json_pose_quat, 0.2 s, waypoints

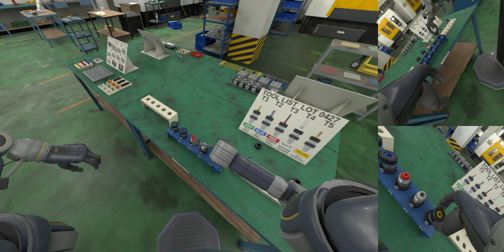R 396 -172 145, 0 0 -100, 88 -47 0, 34, tips 15 22 124, 23 72 125, 7 71 125, -10 43 56, -22 41 51. L 340 373 225, 0 0 -100, -25 97 0, 40, tips 15 -19 124, 24 -74 125, 7 -74 125, -10 -40 66, -21 -39 60. Base. Camera 109 -7 712, 64 -6 -77, -9 -100 0
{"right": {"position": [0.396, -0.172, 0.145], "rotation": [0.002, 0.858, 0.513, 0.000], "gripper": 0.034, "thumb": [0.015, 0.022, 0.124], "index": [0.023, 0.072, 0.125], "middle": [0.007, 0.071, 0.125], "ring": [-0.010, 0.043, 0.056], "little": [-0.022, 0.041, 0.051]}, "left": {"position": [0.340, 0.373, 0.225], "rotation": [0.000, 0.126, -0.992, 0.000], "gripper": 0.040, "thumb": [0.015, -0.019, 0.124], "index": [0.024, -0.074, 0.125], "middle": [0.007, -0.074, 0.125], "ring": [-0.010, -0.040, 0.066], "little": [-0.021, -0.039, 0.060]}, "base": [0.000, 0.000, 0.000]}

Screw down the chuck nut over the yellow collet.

{"right": {"position": [0.397, -0.171, 0.145], "rotation": [0.002, 0.854, 0.521, 0.000], "gripper": 0.020, "thumb": [0.015, 0.024, 0.124], "index": [0.023, 0.071, 0.125], "middle": [0.007, 0.070, 0.125], "ring": [-0.011, 0.042, 0.056], "little": [-0.021, 0.041, 0.051]}, "left": {"position": [0.340, 0.374, 0.225], "ring": [-0.010, -0.041, 0.066], "little": [-0.021, -0.039, 0.059]}}
